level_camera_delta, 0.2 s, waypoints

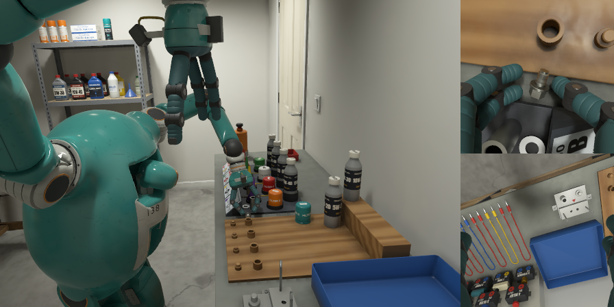R -54 79 431, 0 100 0, 22 0 98, 126, tips 0 -75 146, 12 74 147, -12 74 147. L 43 534 1033, 19 92 -35, -98 15 -14, 28, tips 0 23 146, 12 -22 147, -12 -22 147. Base. Camera 572, -1 29 96, 100 4 0

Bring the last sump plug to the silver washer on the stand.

R500500500 L500511501500500499499t500500500i500500500m500500500 B500500500
